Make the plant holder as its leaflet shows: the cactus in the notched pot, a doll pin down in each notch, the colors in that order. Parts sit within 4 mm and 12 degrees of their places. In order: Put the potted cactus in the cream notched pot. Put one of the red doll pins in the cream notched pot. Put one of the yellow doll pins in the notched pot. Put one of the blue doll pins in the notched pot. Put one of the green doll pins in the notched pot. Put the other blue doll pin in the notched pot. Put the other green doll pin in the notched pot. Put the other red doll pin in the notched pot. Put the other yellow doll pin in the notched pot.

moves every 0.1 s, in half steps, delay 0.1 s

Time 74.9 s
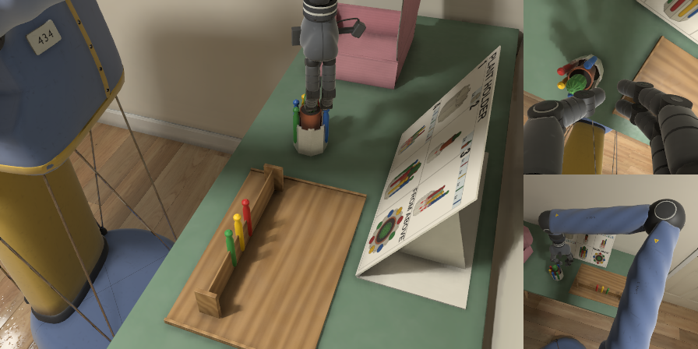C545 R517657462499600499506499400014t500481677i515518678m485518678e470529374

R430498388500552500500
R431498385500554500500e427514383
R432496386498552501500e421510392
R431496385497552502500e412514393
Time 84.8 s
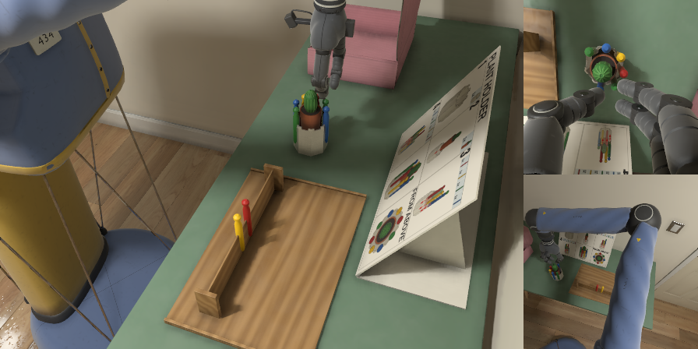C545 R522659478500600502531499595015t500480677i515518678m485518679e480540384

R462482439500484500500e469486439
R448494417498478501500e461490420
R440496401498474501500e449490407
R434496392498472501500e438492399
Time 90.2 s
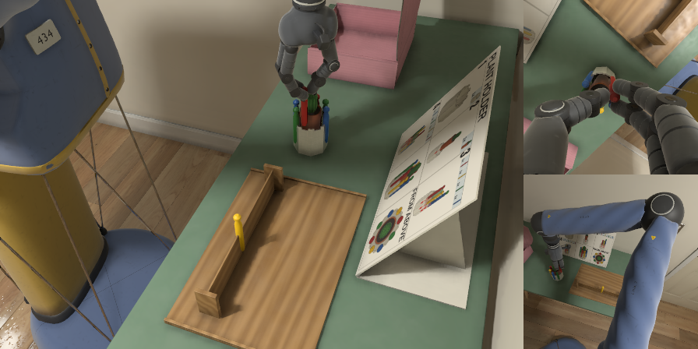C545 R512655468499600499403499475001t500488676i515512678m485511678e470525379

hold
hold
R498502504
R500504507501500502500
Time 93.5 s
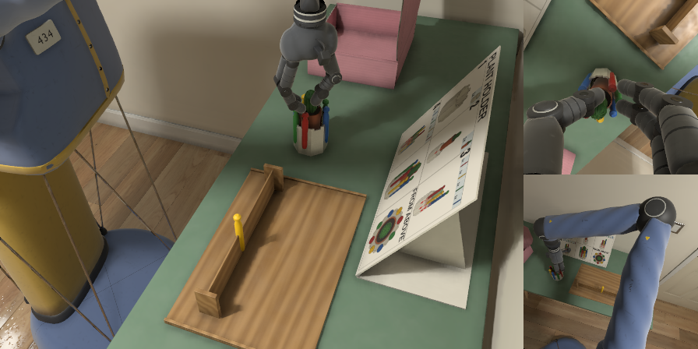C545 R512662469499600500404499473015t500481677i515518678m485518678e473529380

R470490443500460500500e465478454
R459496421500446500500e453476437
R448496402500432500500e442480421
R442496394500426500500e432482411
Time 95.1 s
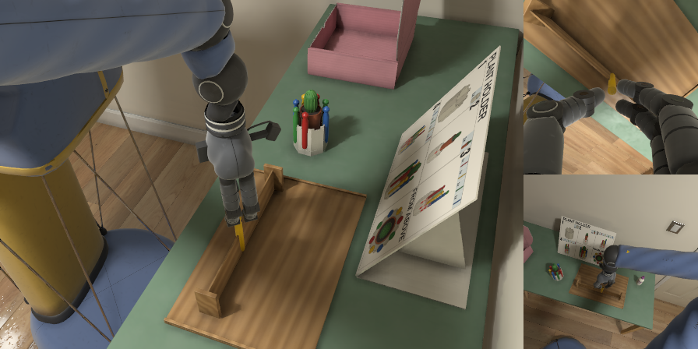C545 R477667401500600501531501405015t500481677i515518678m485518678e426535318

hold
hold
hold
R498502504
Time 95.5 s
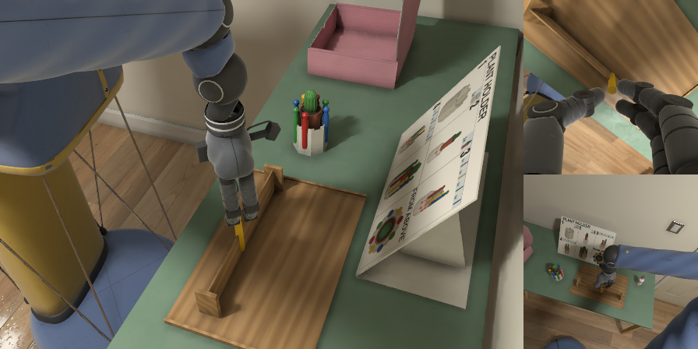C545 R477667401500600500530500405015t500481677i515518678m485518678e426535319

R497508507
R498518504
R500524503
R498520501e507526493
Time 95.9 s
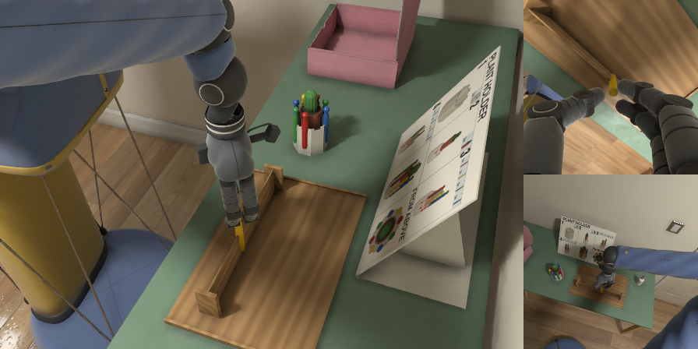C545 R477670401500600500530500405015t500481677i515518678m485518678e428537319

R498512501t500504500i500497500m500496500e504528488
Rt500505500i500496500m500495500e499522488
R498498504t500505500i500496500m500495500
Rt500505500i500496500m500495500
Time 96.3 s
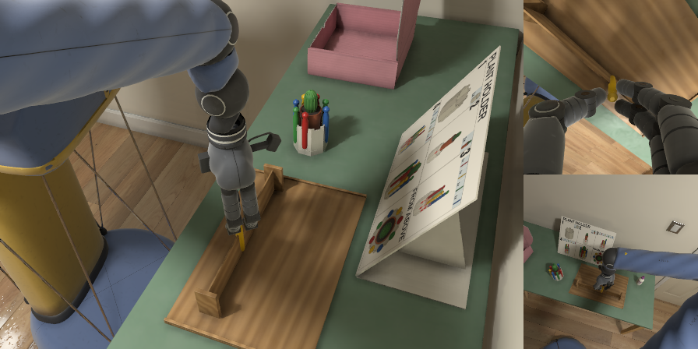C545 R477673401499600500530500405011t500483677i515516678m485516678e429541317

Rt500505500i500496500m500495500
Rt500505500i500496500m500495500
Rt500499500i500495500m500500499
Ri500495500
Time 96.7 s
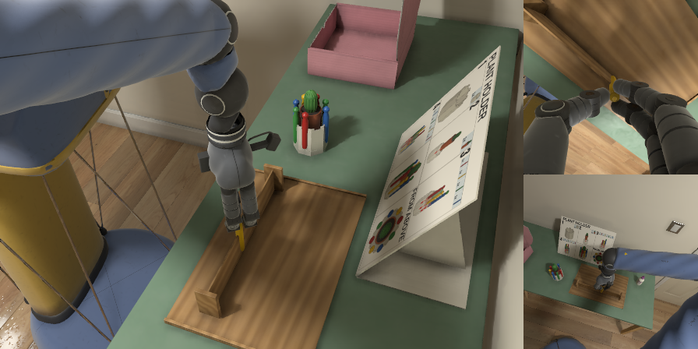C545 R477673401500600500530500405001t500488677i515512678m485511679e429541317

Rt500504499i500499499m500497499
Rt500505499
R498496504
R498484504
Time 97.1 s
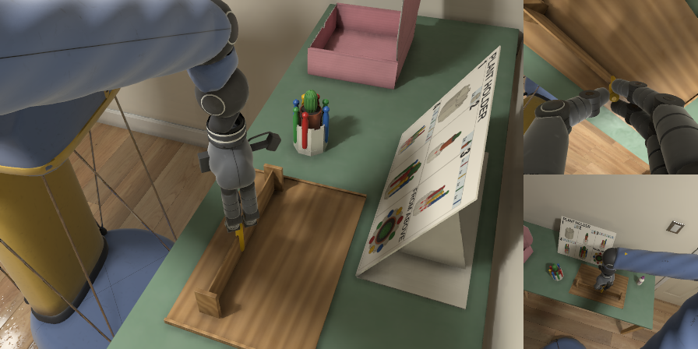C545 R477673401500600500530500405001t500488677i515511678m485511678e429541317

R498468501
R498440501
R501418504e465460503
R506414513500504500500e471454511
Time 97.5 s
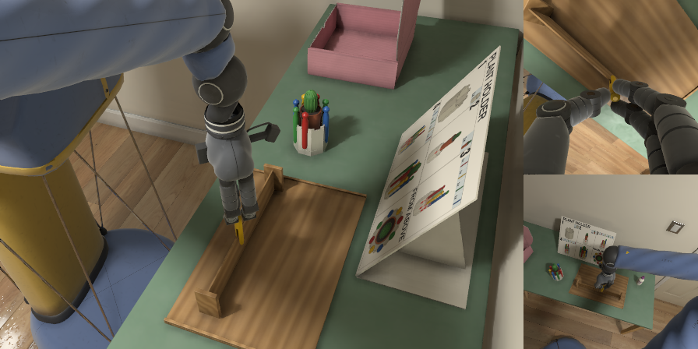C545 R477666401500600500530500405000t500488677i515512678m485511679e426538317

R513426525498508501500
R525452546498516501500
R541476569498524501500
R555492591500532500500e581486570
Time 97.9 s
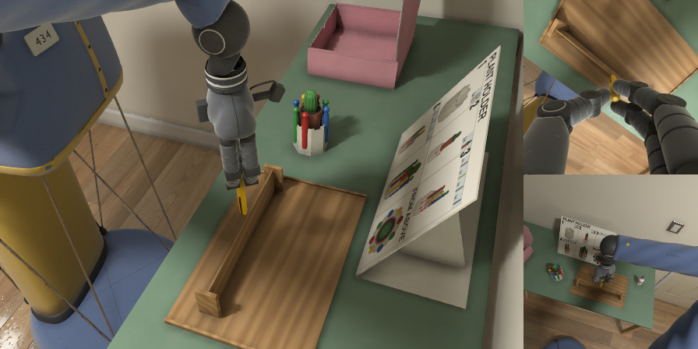C545 R480651407500600500524500403000t500489677i515512678m485511679e425528323

R563498610500538500500e593490584
R567498616500540500500e594498588
R568498616502540499500e588506587
R569498618500540497500e585508592
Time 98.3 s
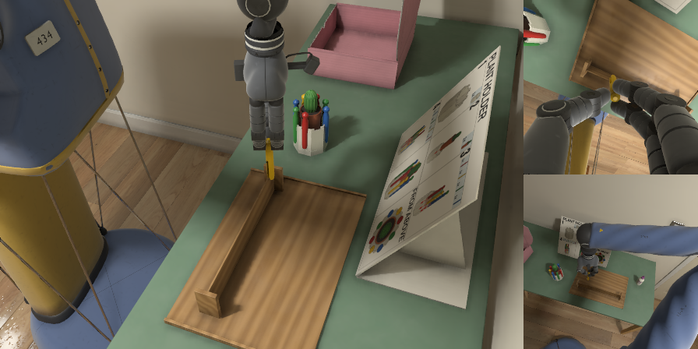C545 R492650425499600499500499400000t500489677i515512678m485511679e445525342

R568500616500540497500e580512595
R565500613502540499500e573516593
R560498602502536499500e562518584
R549498583500530497500e547518570
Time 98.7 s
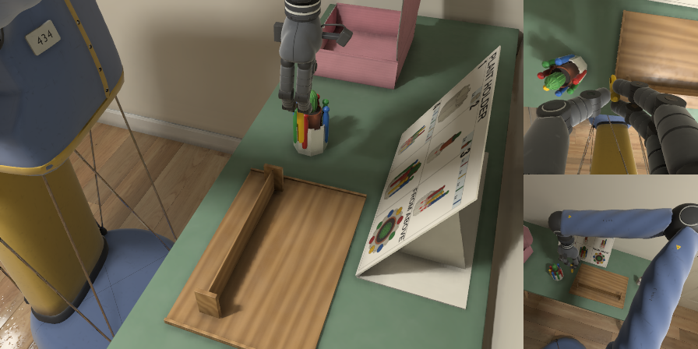C545 R510650454499600499465499406000t500489677i515512678m485511679e464526365

R535504563500522497500e536520551
R521514537500512497500e524520527
R510524517502506499500
R503526508
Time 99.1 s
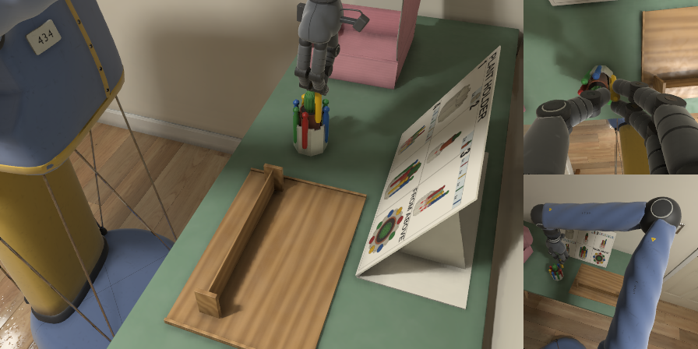C545 R519652468499600499450499414000t500489677i515512678m485511679e472529378

R500520503
R497508502
hold
hold
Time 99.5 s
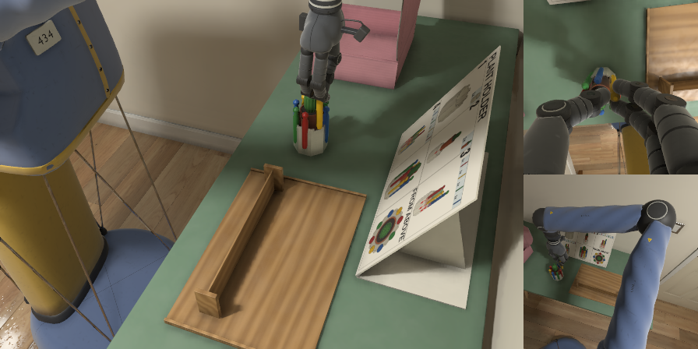C545 R520656469499600500449500414000t500489677i515512678m485511679e474533378

hold
R500500503
R499502506
R497502510500500503500
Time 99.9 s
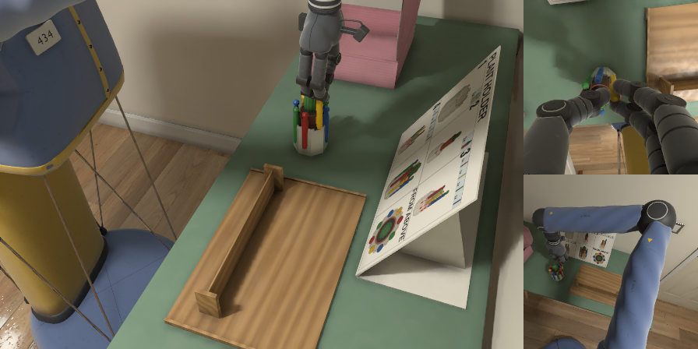C545 R520656469500600500449500414000t500489677i515512678m485511679e474533378

R496506508
R498508504501500502500
R498508504501500502500
R498508501
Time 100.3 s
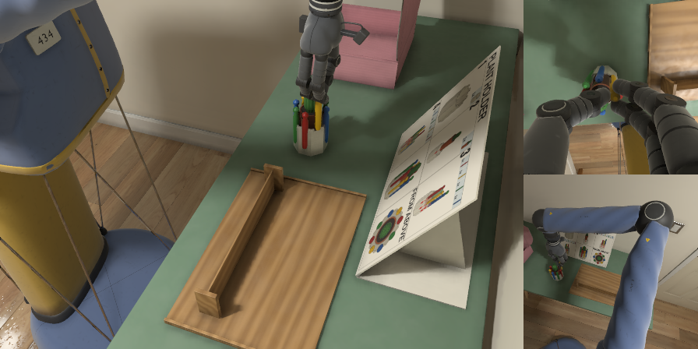C545 R519658470498600501449499414000t500489677i515512678m485511679e475534379

R498508501
R498508504
R498508504
R498508501
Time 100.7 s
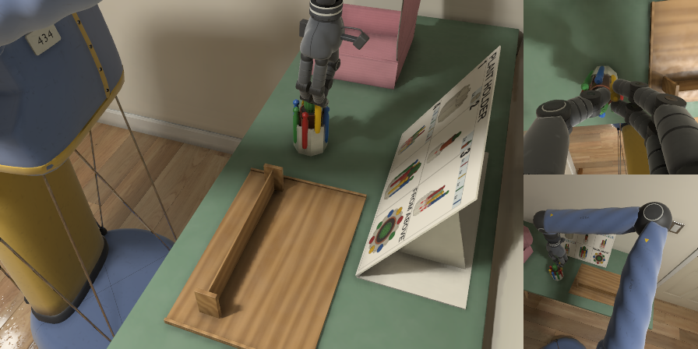C545 R519660470497600501449499414000t500489677i515512678m485511679e476536379

R498504501
hold
hold
R498502504
R498508504
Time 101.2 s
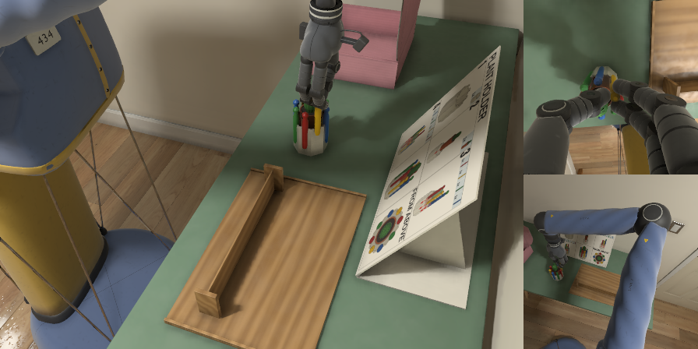C545 R519662470498600501449499414000t500489677i515512678m485511679e476537379

R498514504
R497518502
R498514501
R500508503
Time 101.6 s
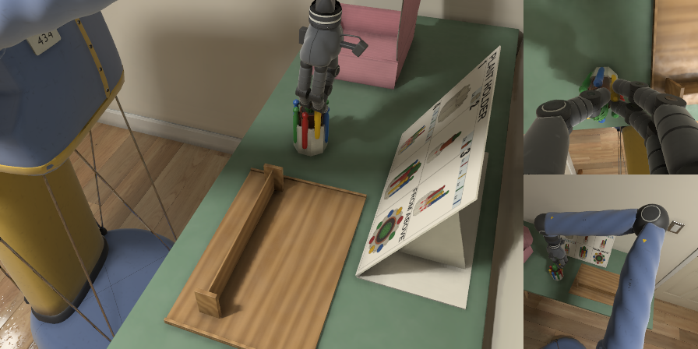C545 R519664470498600501449499414000t500489677i515512678m485511679e478539379

Rt500500499i500501500m500500499
Rt500496499i500504500m500504499
R497498502t500493499i500506500m500506499
Rt500493500m500506500
